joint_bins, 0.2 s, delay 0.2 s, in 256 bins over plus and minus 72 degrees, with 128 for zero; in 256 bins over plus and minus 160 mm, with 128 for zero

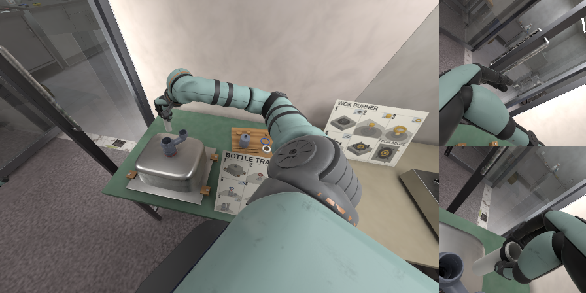R joints 46 63 -34 114 72 -86 71, 524 -241 332, 13 2 -99, 98 14 13, 18, tips 13 23 104, 18 54 105, 4 53 105. L joints 15 33 -6 131 47 -54 131, 480 149 432, 43 -90 10, -88 -39 27, 81, tips 13 10 103, 18 -89 104, 3 -89 105. Torso joints 325. Base. Head -46 49. Camera 73 -56 709, 42 -47 -78, -72 -70 4

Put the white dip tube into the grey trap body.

128 126 127 127 128 129 126 10 128 128 128 128 128 128 128 128 128 128 128 128 128 128 128 128 255 128 128 128 128 128 128 128 128 128 128 128 128 128 128 128
